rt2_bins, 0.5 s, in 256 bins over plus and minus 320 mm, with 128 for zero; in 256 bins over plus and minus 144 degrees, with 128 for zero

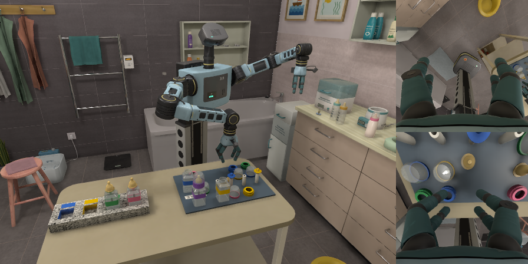R 401 -189 106, -1 -2 -100, -43 -90 2, 49, tips 18 -32 131, 19 33 131, -19 32 131, -19 -32 131. L 428 365 369, 0 0 -100, 52 -86 0, 112, tips 19 66 131, 19 -66 131, -19 -66 131, -19 66 131. Base. Camera 1119 -1019 757, -68 60 -42, 66 75 0

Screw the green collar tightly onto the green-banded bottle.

0 135 161 111 128 128 132 144 128 128 128 128 128 128 128 128 128 128 128 128 128 129 128 128 128 128 0 128 128 128 128 128 128 128 128 128 128 128 128 128 128 128
